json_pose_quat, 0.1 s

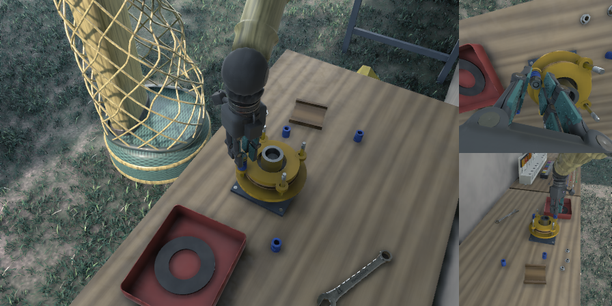R 555 -740 152, 0 0 -100, 76 65 0, 25. Camera 627 -1288 815, -12 63 -77, 98 18 0
{"arm": {"position": [0.555, -0.740, 0.152], "rotation": [0.001, 0.419, 0.908, 0.001], "gripper": 0.025}}

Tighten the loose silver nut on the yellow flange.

{"arm": {"position": [0.556, -0.740, 0.153], "rotation": [0.000, 0.245, 0.970, 0.002]}}
